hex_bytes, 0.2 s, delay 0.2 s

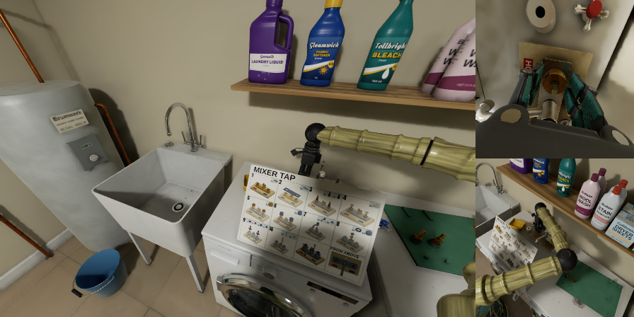R 335 537 649, 0 100 0, 48 0 88, 50. Base. Camera 1477, 0 56 83, 100 0 0

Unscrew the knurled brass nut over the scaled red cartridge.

800800800800800800BB3800800800
